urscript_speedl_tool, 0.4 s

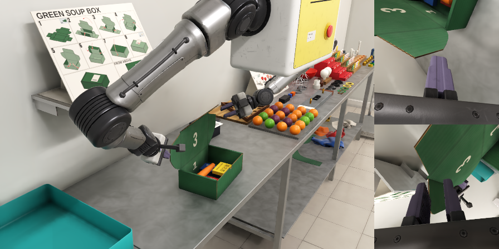R 156 529 1372, -93 29 -22, 37 77 -53, 23. L -83 572 1077, 34 65 69, -29 76 -58, 0. Base. Camera 763, 0 39 92, 100 0 0

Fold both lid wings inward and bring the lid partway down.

speedl(in_tool([0.074, -0.023, -0.018, -0.34, 0.39, 1.15]), a=5) # right
rq_move(200) # right
speedl(in_tool([0.000, 0.000, 0.000, 0.00, 0.00, 0.00]), a=5) # left
rq_move(255) # left
set_base([0.000, 0.000, 0.000])
